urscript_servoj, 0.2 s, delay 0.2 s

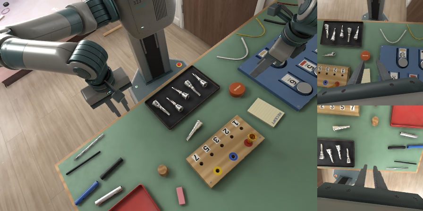R joints 130 49 -115 102 -63 94 -138, 554 -322 157, -4 -2 -100, 10 -99 1, 24. L joints 108 25 -95 68 -59 104 -111, 655 156 142, -26 -14 -96, -40 92 -2, 44. Torso joints 545. Camera 944 -270 735, -50 9 -86, 45 88 -17
servoj([2.2725, 0.8587, -2.0110, 1.7800, -1.1042, 1.6341, -2.4139]) # right
rq_move(208) # right
servoj([1.8868, 0.4420, -1.6565, 1.1782, -1.0366, 1.8176, -1.9292]) # left
rq_move(167) # left
set_torso([0.545])

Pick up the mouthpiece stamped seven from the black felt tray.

servoj([2.2218, 0.7486, -1.9840, 1.8881, -1.0688, 1.5356, -2.3030]) # right
servoj([1.8561, 0.4044, -1.6447, 1.0440, -0.8632, 1.8516, -1.6792]) # left
